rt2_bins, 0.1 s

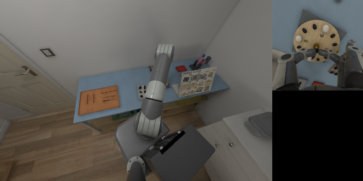R 438 -548 95, 0 0 -100, 100 2 0, 6, tips 0 -17 158, 30 102 174, 0 12 161, -30 96 176. Base. Head -34 57. Camera -2 117 939, 46 -31 -83, -56 -83 0

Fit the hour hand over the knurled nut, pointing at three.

0 128 127 128 128 128 128 255 128 128 128 128 128 128 128 128 128 128 128 128 128 128 128 128 128
